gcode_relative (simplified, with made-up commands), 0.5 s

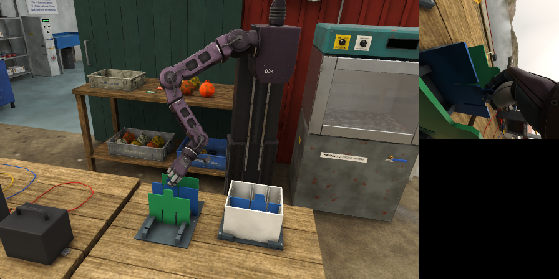R 334 -437 946, -6 -58 -81, 97 -21 8, 0, tips 13 34 103, 20 45 105, 5 44 105, -8 33 50, -17 32 45. Base. Camera 1254 -410 1570, -90 11 -43, 11 99 4

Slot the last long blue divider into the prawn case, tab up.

G91 G1 X1.8 Y6.3 Z48.5 A0.1 B0.0 C1.0 S0.1
